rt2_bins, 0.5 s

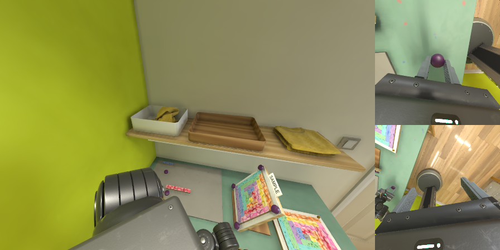R 456 -278 455, 0 0 -100, 0 -100 0, 110. L 326 192 67, 6 -2 -100, -85 -52 -4, 33. Base. Head 61 28. Camera 91 81 848, 43 77 -47, 87 -49 0

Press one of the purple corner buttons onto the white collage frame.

0 127 127 128 128 128 128 0 128 128 129 128 128 128 198 188 122 88 128 128
